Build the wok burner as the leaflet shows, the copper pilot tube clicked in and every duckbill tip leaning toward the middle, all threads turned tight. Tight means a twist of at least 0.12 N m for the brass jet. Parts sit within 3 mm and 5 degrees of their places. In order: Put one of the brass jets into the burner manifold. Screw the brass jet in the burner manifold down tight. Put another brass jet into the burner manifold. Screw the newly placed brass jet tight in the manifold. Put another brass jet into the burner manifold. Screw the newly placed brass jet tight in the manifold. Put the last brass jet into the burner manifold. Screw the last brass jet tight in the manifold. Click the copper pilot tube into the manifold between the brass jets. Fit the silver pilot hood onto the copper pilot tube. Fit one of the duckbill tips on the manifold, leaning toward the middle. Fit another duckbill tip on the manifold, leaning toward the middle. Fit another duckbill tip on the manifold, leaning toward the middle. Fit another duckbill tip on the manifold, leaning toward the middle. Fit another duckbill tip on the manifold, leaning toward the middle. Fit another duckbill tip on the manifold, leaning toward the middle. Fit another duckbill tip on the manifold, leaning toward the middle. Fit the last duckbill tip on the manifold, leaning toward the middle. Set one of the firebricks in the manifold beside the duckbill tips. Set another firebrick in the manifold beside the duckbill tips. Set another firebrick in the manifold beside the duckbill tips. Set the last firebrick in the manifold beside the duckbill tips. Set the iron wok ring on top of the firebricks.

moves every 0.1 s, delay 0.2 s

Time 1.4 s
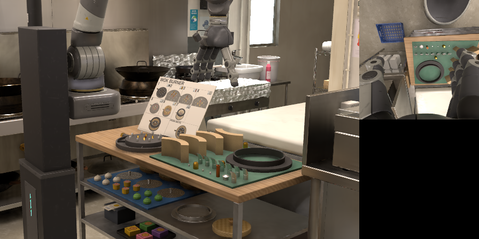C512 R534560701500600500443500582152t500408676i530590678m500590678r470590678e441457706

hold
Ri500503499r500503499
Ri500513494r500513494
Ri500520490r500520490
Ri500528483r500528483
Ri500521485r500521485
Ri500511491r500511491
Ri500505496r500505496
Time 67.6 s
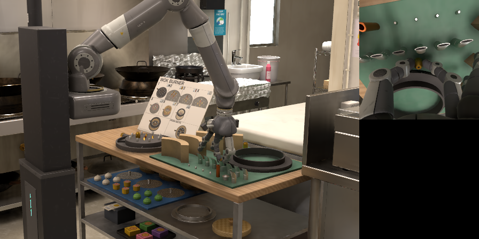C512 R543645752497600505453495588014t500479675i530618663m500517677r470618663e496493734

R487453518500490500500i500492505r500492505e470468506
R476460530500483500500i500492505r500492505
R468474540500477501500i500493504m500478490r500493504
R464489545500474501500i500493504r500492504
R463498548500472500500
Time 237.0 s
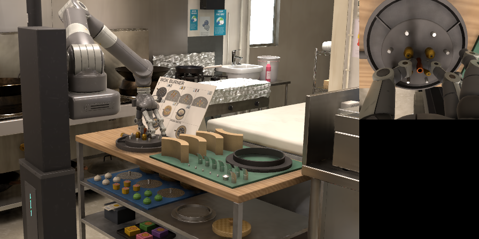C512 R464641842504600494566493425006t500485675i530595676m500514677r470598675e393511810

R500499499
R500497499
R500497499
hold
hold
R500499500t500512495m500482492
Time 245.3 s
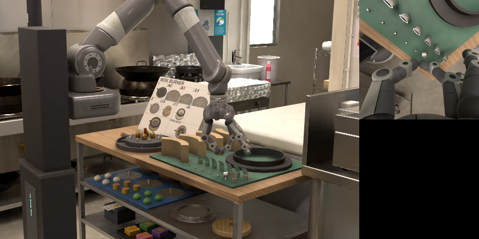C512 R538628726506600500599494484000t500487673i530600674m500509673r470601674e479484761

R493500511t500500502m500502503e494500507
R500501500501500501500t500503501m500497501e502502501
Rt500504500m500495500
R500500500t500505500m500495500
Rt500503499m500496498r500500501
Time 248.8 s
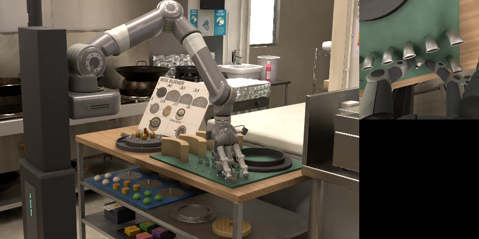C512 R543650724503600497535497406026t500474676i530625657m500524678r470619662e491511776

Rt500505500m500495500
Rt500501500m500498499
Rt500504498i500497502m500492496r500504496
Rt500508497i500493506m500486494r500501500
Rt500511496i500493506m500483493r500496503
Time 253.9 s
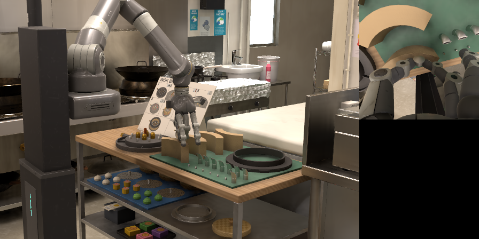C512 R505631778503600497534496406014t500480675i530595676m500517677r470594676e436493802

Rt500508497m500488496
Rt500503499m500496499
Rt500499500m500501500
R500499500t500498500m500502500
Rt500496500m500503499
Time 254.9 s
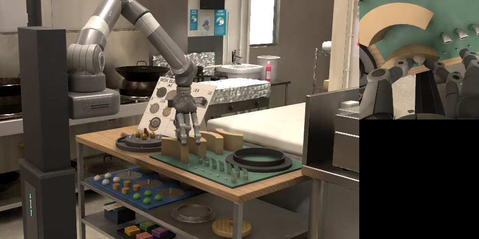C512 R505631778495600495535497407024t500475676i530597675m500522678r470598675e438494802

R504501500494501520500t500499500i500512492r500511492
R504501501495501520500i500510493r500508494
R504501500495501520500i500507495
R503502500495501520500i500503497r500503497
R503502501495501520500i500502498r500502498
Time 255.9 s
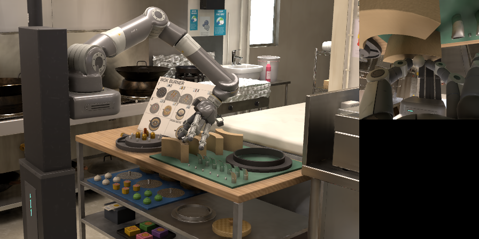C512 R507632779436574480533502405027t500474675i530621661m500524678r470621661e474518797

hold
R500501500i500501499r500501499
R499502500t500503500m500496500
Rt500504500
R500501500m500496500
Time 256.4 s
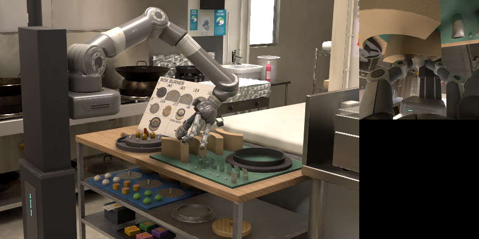C512 R507632779436574480532503405026t500474675i530625657m500524678r470625657e474518797

Rt500504500m500496500
Rt500504500m500496500
Rt500504500m500501500
R500502500t500502500m500496499r500499501
Rt500506498i500496503m500490496r500496504
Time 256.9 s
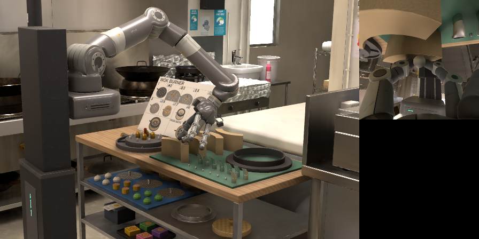C512 R507632779436574480532503405018t500478676i530624657m500519678r470625657e475518797

Rt500509496i500493506m500483493r500493506
Rt500510496i500493506m500483494r500491507
Rt500511496i500492506m500484494r500490507
R500501499i500492506r500494505
R500499499i500492506r500498501
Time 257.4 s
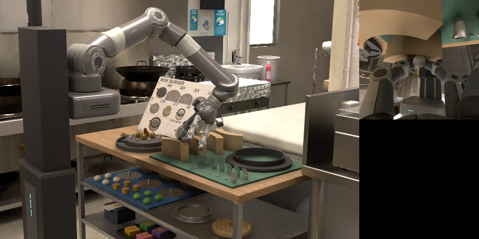C512 R507632779436574480532503405014t500479675i530618663m500517677r470614666e475519797

R500496499i500492505
R500493500t500509497i500492505m500487496r500499501e497498502
R500489501t500505498i500493504m500493498r500494503
R497482505501499498500t500504499i500494504m500494498r500495503
R492476510502498494500i500495502r500498501
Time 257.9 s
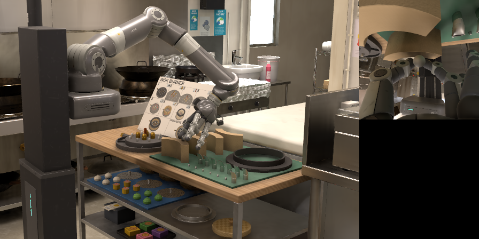C512 R507630779436574480532503405014t500480675i530605671m500517678r470608670e474518797

R483478521504496488500i500498501r500497501
R476485530506494482500r500498501e442458509
R472492535508494480500t500506498i500497501m500491497r500497502e438456502
R471497536508494479500t500507497i500497501m500489496r500496502e437462498
R472500536509493479500t500509497i500497501m500487495r500497501e435469497
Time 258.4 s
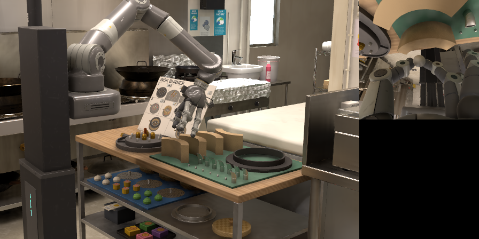C512 R499621790455588483540502408015t500479676i530601674m500518678r470602673e456502800

R471502537510493478500t500510496i500497501m500486494
R470503537511494478500t500510496m500484493r500497501
R470504537511494479500r500496502
R472503535511494480500t500511496m500484494
R473504533511494481500e454490485
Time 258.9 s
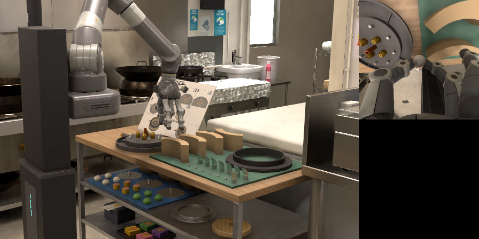C512 R484622810494600498551501414014t500480675i530595676m500517677r470597675e422485797

R477503528510495484500e463495489
R484503520508497488500e477497492
R489503515506498491500e490496493
R490503514505497493500e497495493
R489502514505497493500t500507498i500499501m500489496e496496495
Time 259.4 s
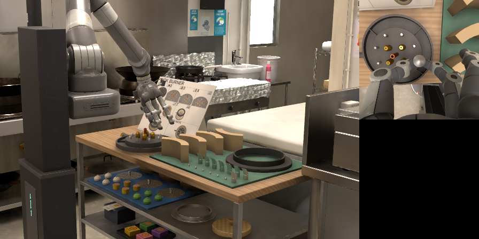C512 R473623825523596516558499419014t500480675i530595676m500517677r470595677e400481791

R489503513505498493500t500506498m500491497e488502498
R489505513505498493500t500504499m500492498e475512503
R490506512505498493500m500493498e461522507
R490505512505498493500i500501499m500492497r500501499e452529508
R490505513506498494500t500506498m500490496e451533506
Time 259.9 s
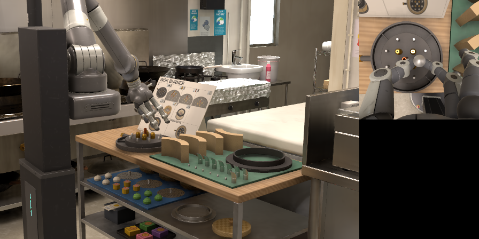C512 R468626832534591525562499421015t500479676i530594677m500518678r470595677e394482789

R491506513506498494500t500508497m500488495e455534503
R492510512505498494500t500509496m500486494e460537503
R492516510504499494500t500511496m500485494r500499500e463541504
R494515507504499496500t500509497i500499501m500487495e470536503
R498508503t500510496m500485494
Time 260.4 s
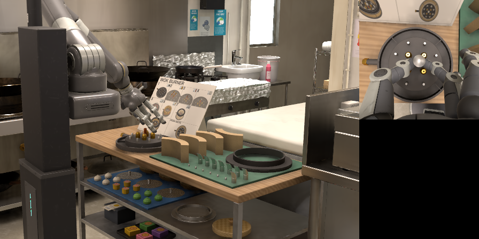C512 R463630839542584534564498424014t500480675i530595676m500517677r470595676e371498792

Rt500509497m500486495
Rt500505498m500492497r500500501
Rt500504499i500501499m500494498r500501500
R499501499i500502499r500502500
R499502497501500499500r500502499
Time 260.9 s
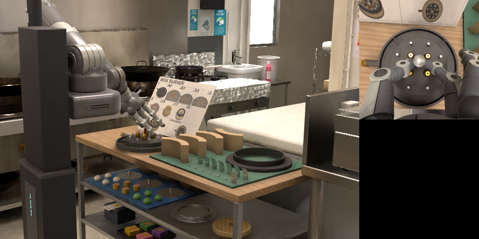C512 R462633840544582537565499424014t500480675i530594677m500517678r470595676e364508793

R499503496i500502499
R499503497501500499500
R500504499
R500505500
R499505500
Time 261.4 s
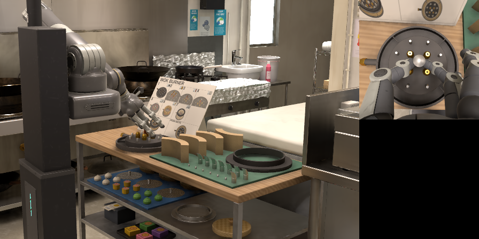C512 R462634839545581538565499424015t500479676i530597675m500517678r470597675e361511793

R500505500
R500504500
R500504499
R500504499
hold
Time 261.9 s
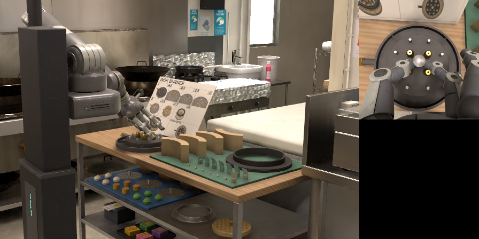C512 R461637839545581538565499424015t500479676i530597675m500517678r470597675e359515794

R500500500
hold
hold
Rt500502499m500497499
R500499500t500499500m500499500
Rt500498500m500501500
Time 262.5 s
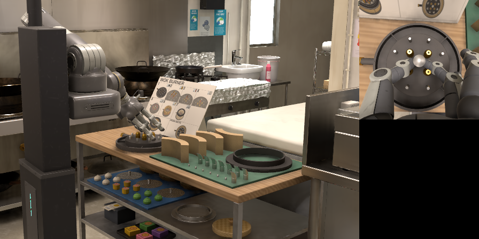C512 R461638839545581538565499424015t500479676i530597675m500517678r470597675e359516794

Rt500497500m500503500
Rt500496500m500504500
Rt500493500i500508496m500508500r500508496
Rt500493500i500516491m500508500r500516491
Ri500516490r500519488
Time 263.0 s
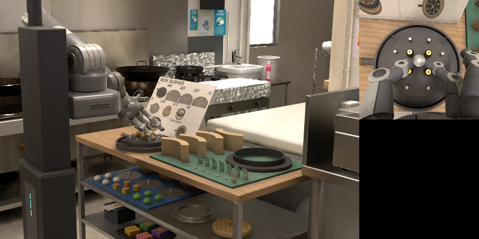C512 R461638839545581538565499424021t500476676i530597675m500520678r470597675e359516794

Ri500516489r500516489
Ri500513490m500502500r500513491
Rt500499500r500508493
Ri500505496r500505496
R500499500i500503498
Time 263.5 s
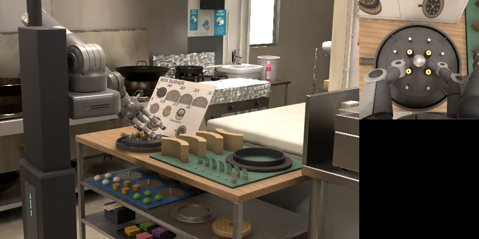C512 R461638839545581538565499424036t500469676i530619662m500528678r470619661e359516794

R500497500
R501492499
R503483496499499500500
R507474491499498501500
R519473478498495502500
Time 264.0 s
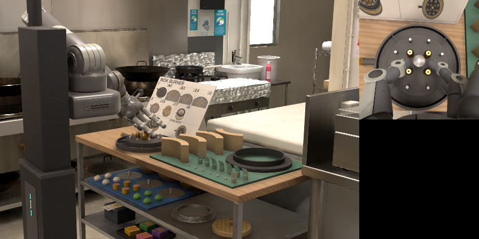C512 R461636839545581538565499424037t500469676i530625657m500529678r470624657e359514793

R531478463496491504500e535473509
R538488455494489505500e548480519
R540497453494488505500e556490526
R539501453494488504500
R537501455494489504500e560501524
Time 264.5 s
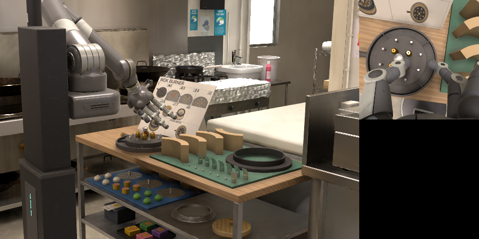C512 R473625825537585538574498433037t500469676i530624657m500529678r470624657e374500796

R536502456494489504500e564502520
R537502456494489504500e569499513
R538502455493489504500
R539502453493488503500
R539502452493488503500
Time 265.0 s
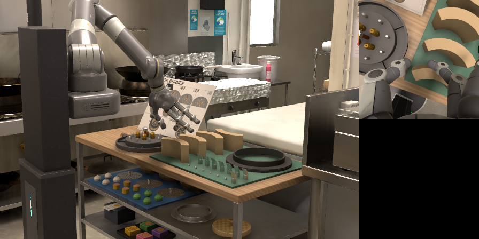C512 R493626800522591535587497451037t500469676i530624657m500529678r470624657e408500807

R539502452493488502500t500501500m500499500
R539502452492488502500t500505500m500495500e557508490
R539502452492488502500e553511489
R539502453492489501500t500501500m500499500e549512486
R539502453492489500500t500504499i500499501m500494498r500498501e545512484
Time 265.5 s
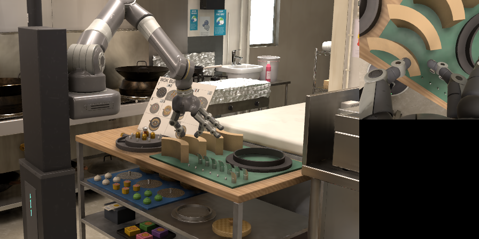C512 R514627774510596526596497474035t500470676i530624657m500528678r470624657e445500804

R539503452492488500500t500501500i500500499m500499500r500500499e543513483
R538502453492488500500t500505499i500499501m500493498r500498501e540514482
R538503453492488499500t500509497i500496504m500488496r500495504e537515481
R538503454492488498500t500500501i500504496m500501501r500501499e534516480
R537507455492488498500t500497501i500503497e533520480
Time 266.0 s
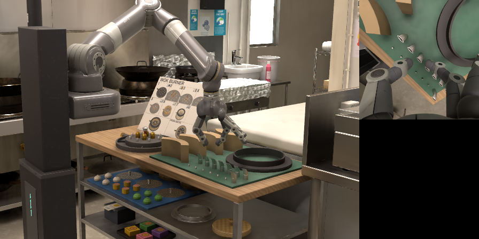C512 R536628747504599514600497497025t500474675i530622660m500522677r470623658e471507794

R535513457493489498500e531522480
R527518467495492498500r500502499
R515521481497495498500
R506516493498498498500
R501507500
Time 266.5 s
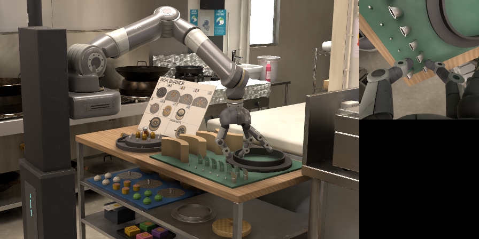C512 R555634724504600503598496519025t500475676i530624657m500523678r470624657e489518782

hold
hold
hold
hold
hold
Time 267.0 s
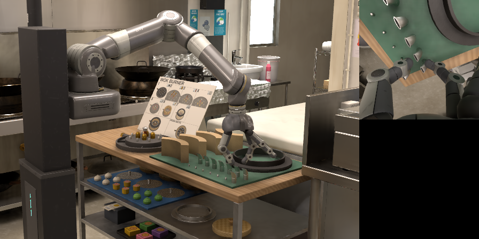C512 R556638722505600501598495521025t500474676i530624657m500523678r470624657e491521781

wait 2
R500509500
R500518500
R500522501
R500520502e504515502
R500514505
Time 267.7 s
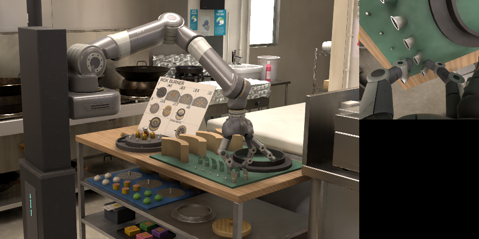C512 R556643722505600501598495521026t500474676i530624657m500523678r470624657e492523781

R500509508
R500504506
Rt500504500m500496500
R500500500t500505500m500495500
R500501500m500495500
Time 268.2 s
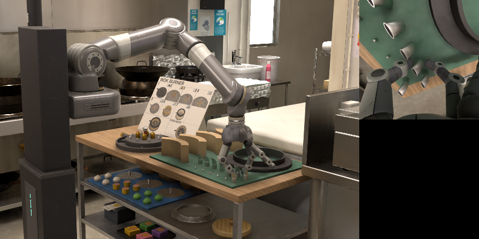C512 R556649725505600501598495520025t500474676i530624657m500523678r470624657e493528783

Rt500505500m500495500
Rt500505500m500495500
Rt500501500m500499500
Rt500503498i500499501m500493497r500499501
R500499500t500507497i500493506m500487494r500494505
R500495500t500511495m500482492r500493506
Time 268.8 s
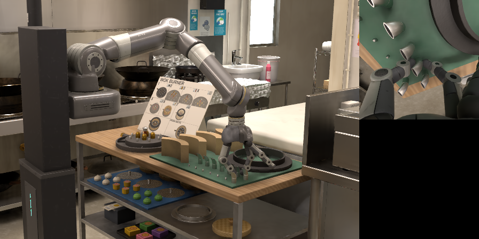C512 R556649725505600501598495520014t500480676i530624657m500517679r470624657e493528783

R500488500i500492506r500492506
R499478501i500492506r500492506
R497469505t500510497i500492506r500492506e489481505
R490460516500501501500i500492505r500492505e478475514
R482458529500502501500i500492505r500492505e467471521
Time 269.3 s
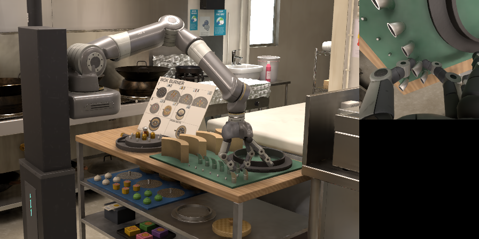C512 R556644725505600501598494521011t500481675i530615665m500516677r470615665e492524783

R475468541500503500500i500492505r500492505e459476528
R469482549500504501500t500510496i500492505r500492505e454485532
R467492553499504501500i500492504r500492504e452491532
R467496554500504501500e451495530
R466498554500504501500e450498527
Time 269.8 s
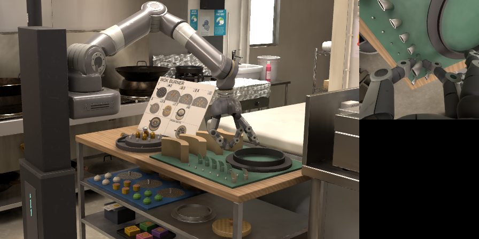C512 R545626742506600501599494516011t500481675i530603673m500516677r470603673e473511795

R466498554500504501500i500497501r500496501e449500523
R467498554500504501500e448501520
R467498553500504501500e449502516
R466498553500504501500e449503513
R467497553501504501500e450504510
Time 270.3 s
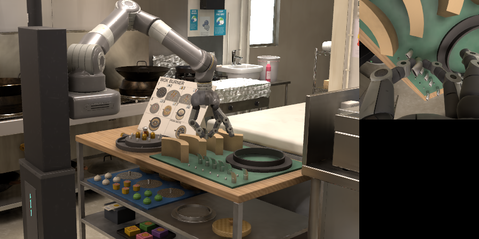C512 R527625772506600500600494508011t500481675i530596676m500516677r470595676e444510810

R467497553501503500500e452506507
R467497554500503500500e453506504
R467497554500504501500e456508502
R466498553501504501500e460509500
R467498553501504500500e463508498
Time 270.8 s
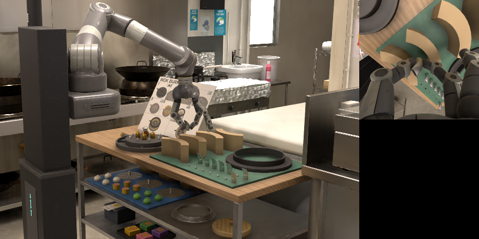C512 R509623801506600499600494501011t500481675i530595676m500516677r470594676e416513815

R467498553500504500500e466511498
R467500553500504501500e471515499
R468505551501503501500e475516499
R472518545501503500500e481522501
R477530537501503500500e488528504
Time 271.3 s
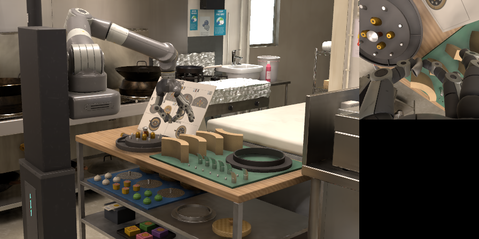C512 R490622831505600499600495492011t500481675i530595676m500516677r470594676e395520814

R486533522e495526505
R495528508
R500516500
R501505499
R501500499500500500500
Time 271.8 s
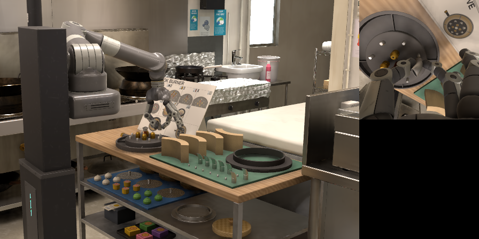C512 R480636847505600499599495489011t500481675i530595676m500516677r470594676e389533816

hold
hold
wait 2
R500501500500501500500
R501503500500502500500
R501505500
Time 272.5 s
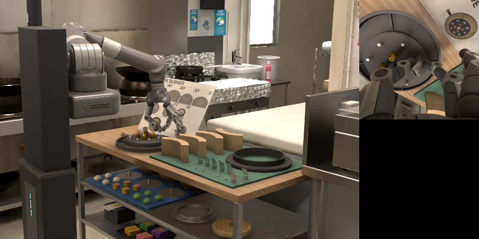C512 R480637847505600499599495489011t500481675i530595676m500516677r470594676e389533816

R501505500501501500500
R500505500
R500505499
R500505500
R500505500
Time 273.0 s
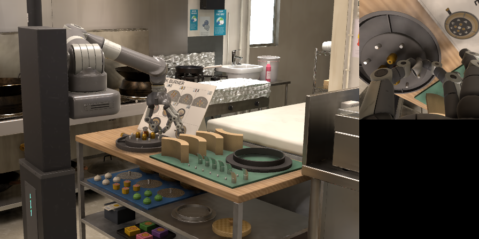C512 R480640847505600500599495486011t500481675i530595676m500516677r470594676e390535816

R500505500
R500505500
R500504500
R500502500500500499500
hold
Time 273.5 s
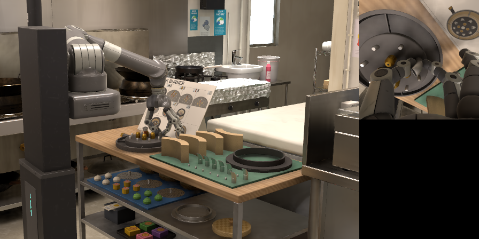C512 R480642847505600500599495486011t500481675i530595676m500516677r470594676e390537817

hold
Rt500505498m500492497
R500499500t500499500m500499500
Rt500498500m500501500
Rt500497500m500502500
Rt500497500m500503500
Rt500493500i500508496m500508500r500509496
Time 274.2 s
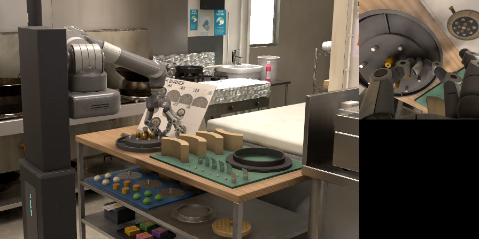C512 R480643847506600500599494486015t500479675i530595676m500517678r470594676e389537817

Ri500517491m500508500r500519490
Ri500517490r500518490
Ri500516489r500516490
Ri500514490r500513491
Rr500510492
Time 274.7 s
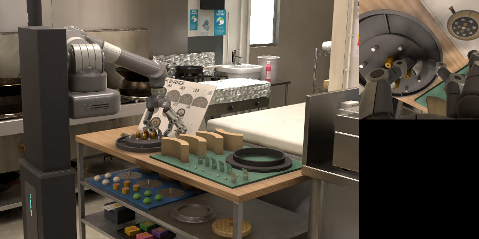C512 R480643847506600500599494486030t500472675i530611667m500526678r470612667e389537817

Ri500506495r500506495
R500500499i500502498r500503497
hold
Ri500504496
Rr500501499
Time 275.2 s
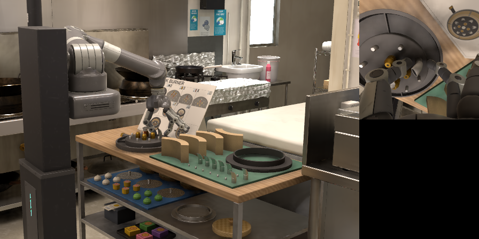C512 R480643847506600500599494486031t500472675i530621660m500526678r470624658e389537817

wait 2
R499497499i500503497
R497492498
R498481497e496489497
R502470495499498500500e498482496
R510463484500492501500i500503497e505470495
R519462470500485501500
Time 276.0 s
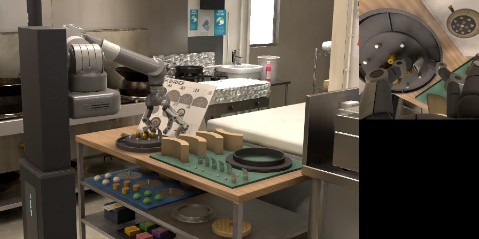C512 R479639846506600500599494486031t500472675i530621660m500526678r470624657e388534816

R528473457500480500500
R533487450499477500500i500503497e531467497
R534497447499475500500e538473498
R534501447499474500500i500503497e543475497
R534502446500474500500i500503497e547477495
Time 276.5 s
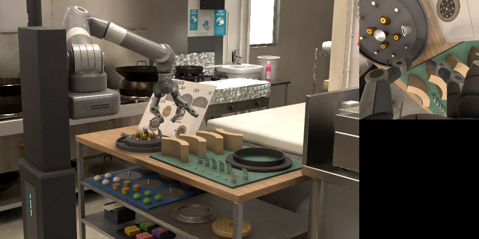C512 R491623828506600502599494516031t500472675i530619662m500526678r470624657e397516813

R534503446500475500500i500503497e550479493
R534503447499475500500i500503497e552481490
R534502447499474500500t500502500i500508493m500497500e554483486
R534502446499474499500i500508493m500495499r500499501e555486482
R534502446500475499500i500508493m500498500r500501500e555488479
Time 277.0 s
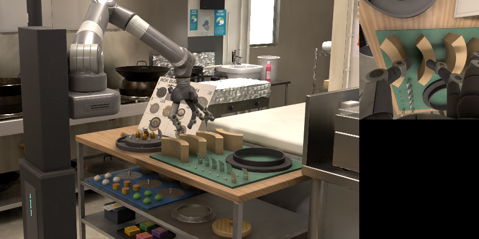C512 R509625799504600504579495561031t500472675i530616664m500526678r470624657e424503809

R533502447500475500500t500503500i500504496m500495499r500499501e555491476
R534503447499475500500t500501501i500504496m500501501r500500499e553493473
R534503447499475499500t500503500i500503497m500495499r500499501e551496470
R534502446500475499500t500499501i500505496m500502501r500504496e549498467
R533503446500474500500t500499500e547501465
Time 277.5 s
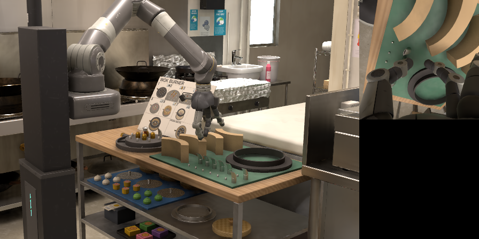C512 R528626770502600505541495591024t500475676i530620661m500522677r470622659e455496797

R533505447500475500500r500503497e545505464
R532512450500476499500i500504497r500503497e543510464
R529518455500479499500e539515467
R519522470500486499500
R508523486500493499500i500501499
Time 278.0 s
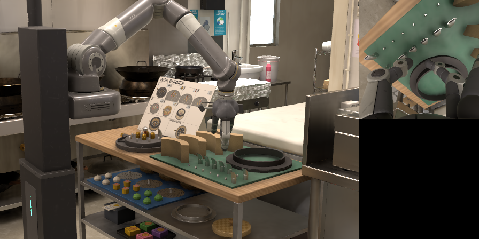C512 R546630741499600505493494600026t500474676i530623658m500523678r470622659e481498777

R502514497
hold
hold
hold
R500509500e504502496
